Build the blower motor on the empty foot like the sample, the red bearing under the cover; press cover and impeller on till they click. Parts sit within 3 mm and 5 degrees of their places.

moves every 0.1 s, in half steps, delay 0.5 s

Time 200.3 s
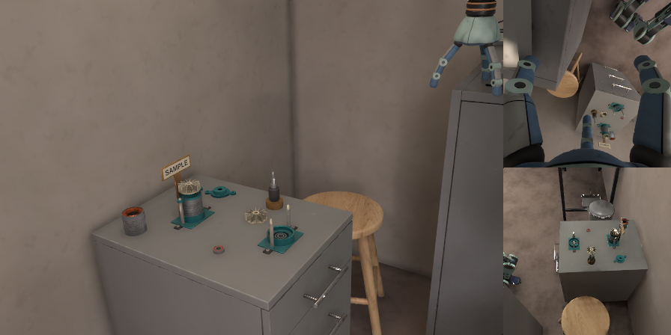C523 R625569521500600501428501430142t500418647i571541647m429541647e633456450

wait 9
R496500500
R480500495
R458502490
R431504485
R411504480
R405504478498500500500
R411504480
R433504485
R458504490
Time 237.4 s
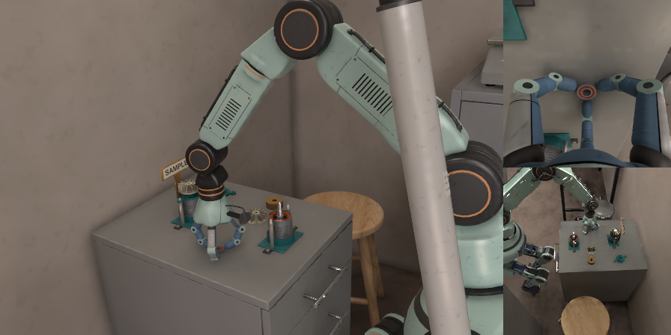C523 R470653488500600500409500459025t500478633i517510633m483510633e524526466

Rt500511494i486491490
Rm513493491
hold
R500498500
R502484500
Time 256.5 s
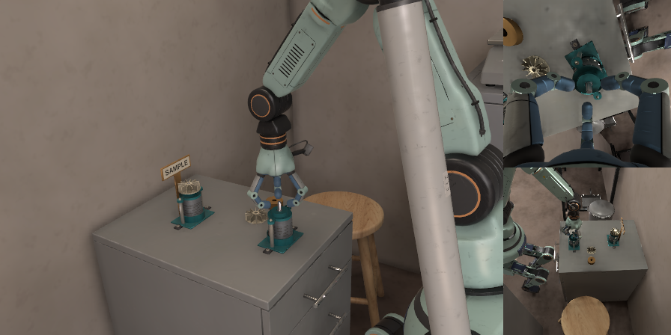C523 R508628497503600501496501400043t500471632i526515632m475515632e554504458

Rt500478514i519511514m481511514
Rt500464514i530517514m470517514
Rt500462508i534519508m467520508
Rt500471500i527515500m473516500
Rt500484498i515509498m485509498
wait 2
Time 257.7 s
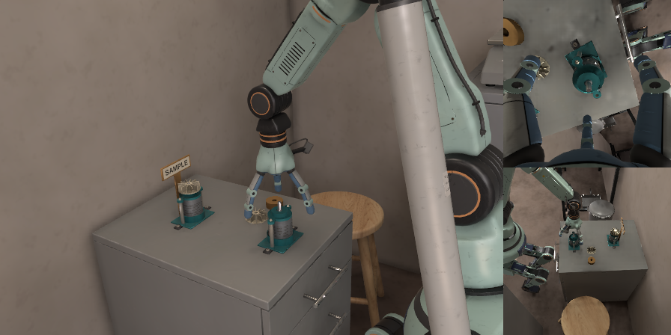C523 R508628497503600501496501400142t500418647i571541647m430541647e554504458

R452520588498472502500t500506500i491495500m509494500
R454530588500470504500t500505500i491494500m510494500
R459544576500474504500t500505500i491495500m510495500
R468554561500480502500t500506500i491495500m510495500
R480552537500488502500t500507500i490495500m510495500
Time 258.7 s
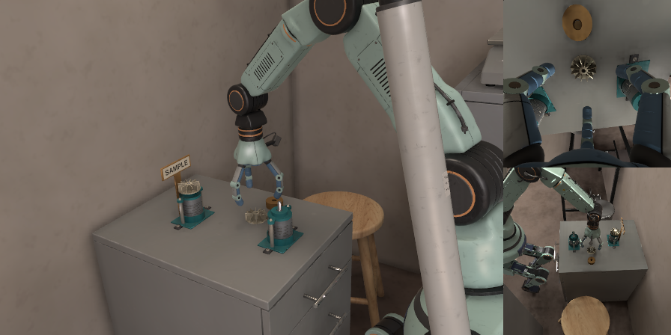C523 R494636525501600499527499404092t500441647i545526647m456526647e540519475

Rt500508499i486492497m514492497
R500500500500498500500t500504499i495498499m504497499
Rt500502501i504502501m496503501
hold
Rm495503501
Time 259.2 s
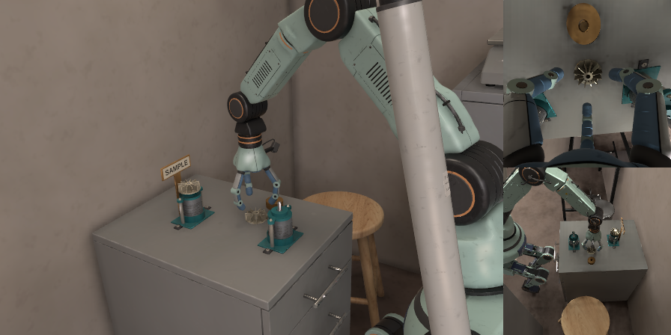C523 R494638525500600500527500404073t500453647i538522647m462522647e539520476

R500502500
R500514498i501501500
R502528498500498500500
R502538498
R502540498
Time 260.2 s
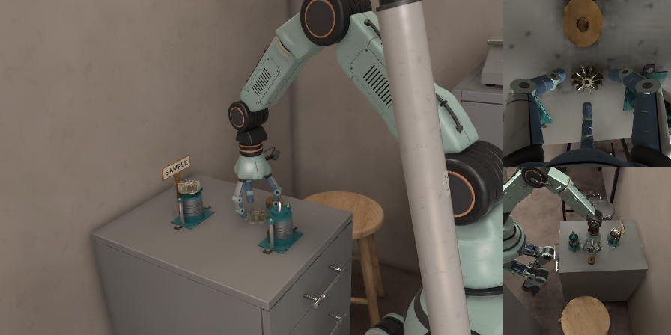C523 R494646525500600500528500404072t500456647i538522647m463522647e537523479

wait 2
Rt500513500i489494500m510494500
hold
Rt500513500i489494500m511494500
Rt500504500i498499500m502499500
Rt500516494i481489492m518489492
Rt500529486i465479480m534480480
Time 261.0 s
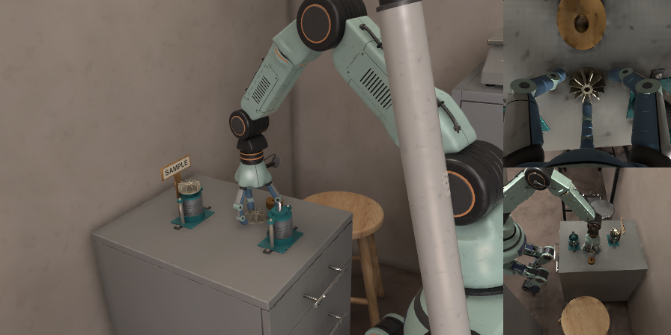C523 R494649525500600500528500404066t500459647i536521647m464521647e536525480

Rt500534481i459476472m540476472
Rt500533482m540476473
Rt500534482i458475470m541475471
Rt500536480i456473467m543474468
Rm544474467
R500490500i456473466
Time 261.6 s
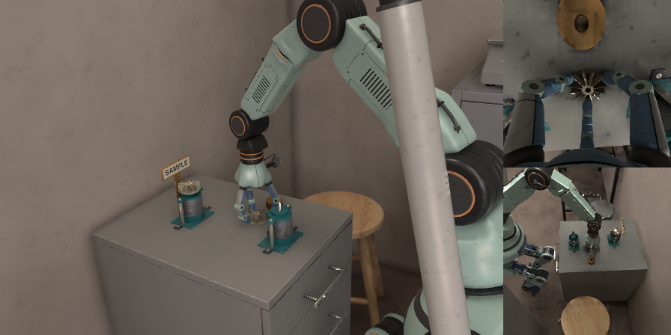C523 R494649525500600500528500404049t500469646i529518647m472517646e536525480

R500472498
R504448490
R511426480500502500500
R519416465500504500500
R528418447500506500500
R533426437500506500500
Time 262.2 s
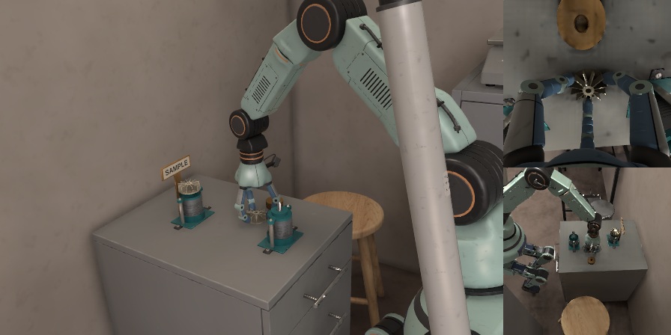C523 R494647525500600500528500404049t500470646i529518646m472518646e537523479

R537430429498508498500
R537446427498508498500
R539468428500508500500
R530494443500506500500
R515516469498504498500
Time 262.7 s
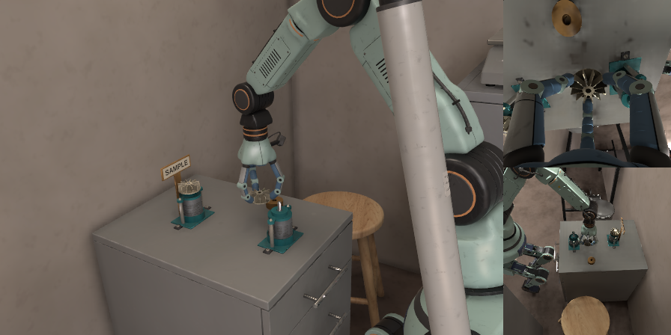C523 R499627515499600501525501403049t500470646i529518646m472518646e549509465

R504522490
R500512498
hold
hold
hold
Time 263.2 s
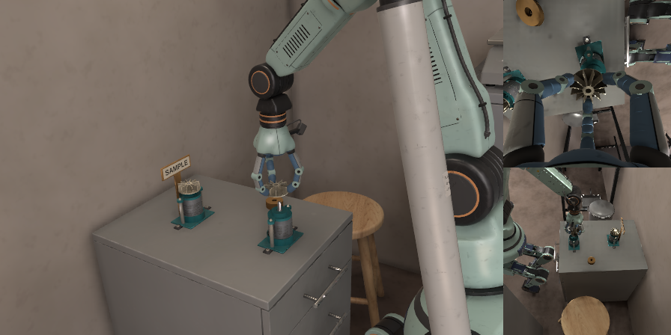C523 R508618498499600501519501402049t500470646i529518646m472517646e559501454

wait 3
R500504502500500498500
R498510502500502494500
R498514500
R500514500
R500514500
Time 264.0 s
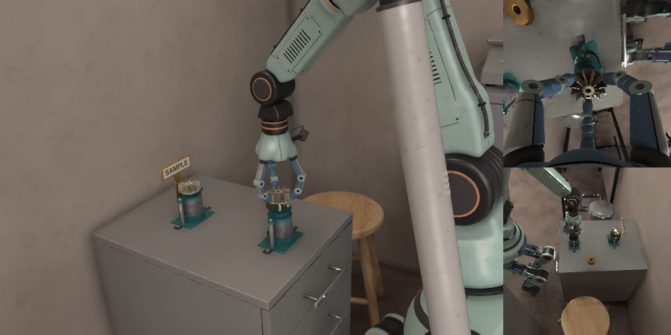C523 R508620497500600500518500402049t500470646i529518646m472517646e559501454

R500514500
R500508500
R500502500502500500500
hold
hold
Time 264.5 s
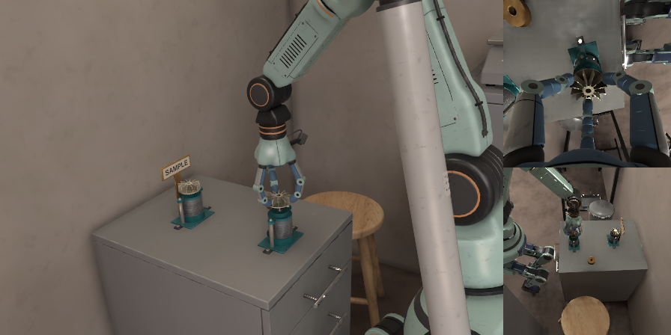C523 R508624497503600500517500402049t500470646i529518646m472517646e556503456

hold
R500506500
R500514500i455474466
R500518500
R500518500
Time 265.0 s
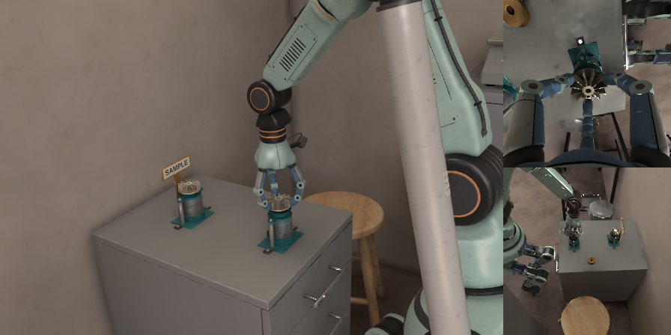C523 R508625497503600501517500402049t500470646i529518646m472517646e555503457

R500516500
R500522500
R500528500t500536479i456473467
R500532500
hold
R502530500t500536481i456473469m542473470
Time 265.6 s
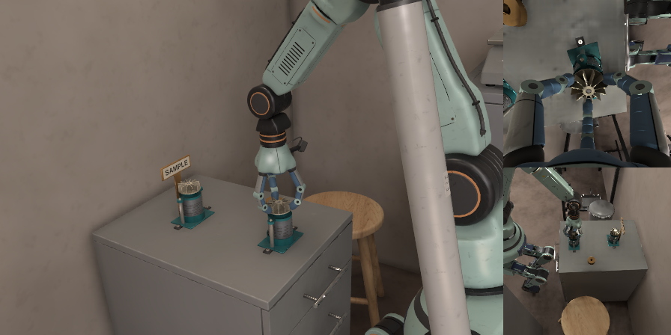C523 R508628497503600501518500402048t500470646i529518646m472518646e554504458

hold
hold
R502516500
R502504500
R500498500
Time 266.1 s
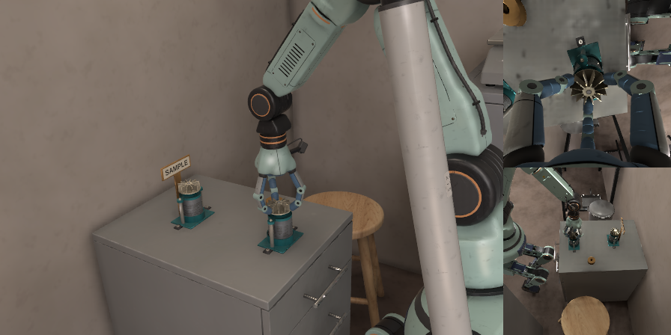C523 R508628497502600501517501402048t500470645i529518645m473518644e553504458

R500494500
hold
hold
hold
Rt500520492i474485489m525485489
R500498500t500499500i499500500m501500500
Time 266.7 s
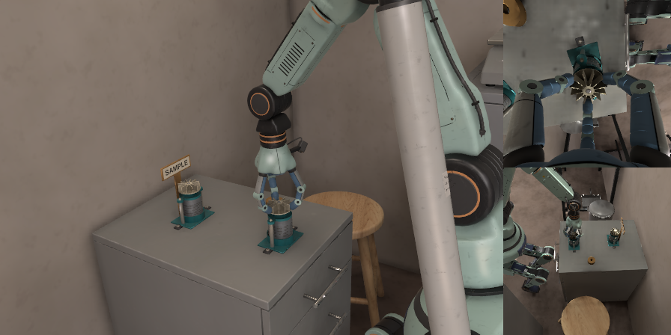C523 R508628497503600501517500402049t500469645i529517645m472517645e554504458

R500500500t500498500i501501500m499501500
R500498502t500496500i503502500m497501500
R500480500t500490500i508504500m492504500
R502458500t500481501i517509500m482509501
R506432496i513507500m486507501
R510412490
R523410479i502501500
R533422471
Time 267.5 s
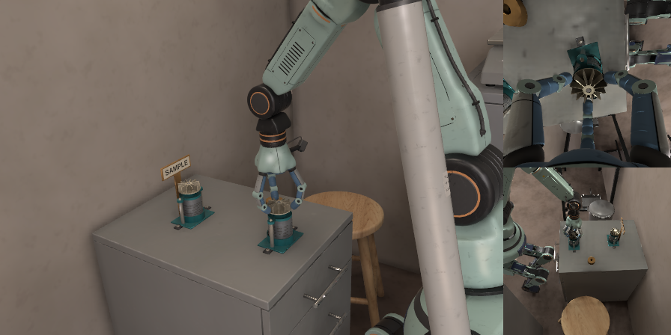C523 R508626497503600501517500402060t500463646i533520646m468520646e555503457

R531444475
R521466483
R508484490
hold
hold
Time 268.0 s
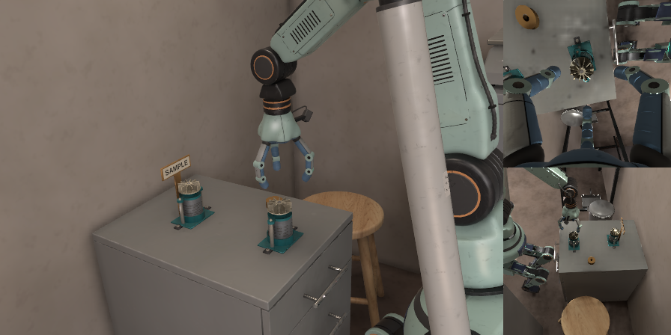C523 R513604493502600501517501402090t500447647i546527646m454527647e569497445

hold
hold
hold
hold
hold
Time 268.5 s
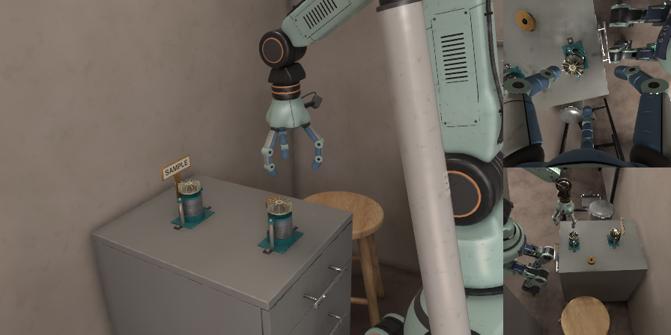C523 R516600490503600501517500402090t500447647i546527647m454527647e573496442

hold
hold
hold
hold
hold
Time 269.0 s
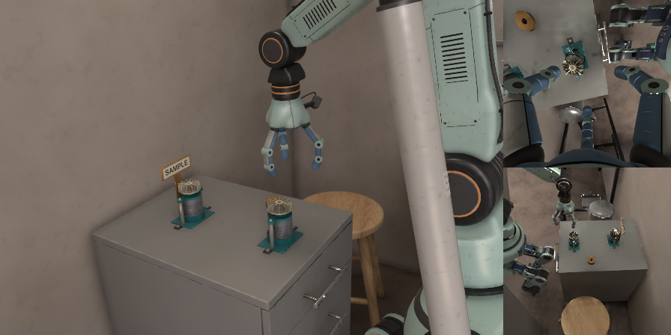C523 R516600490503600501517500402090t500447647i546527647m454527647e573496442

hold
hold
hold
hold
hold
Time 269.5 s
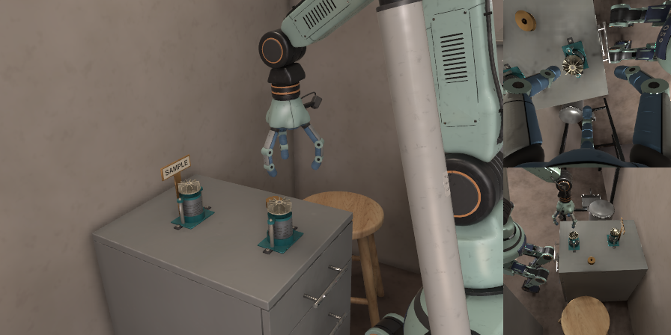C523 R516600490503600501518500402090t500447647i546527647m454527647e573496442

done
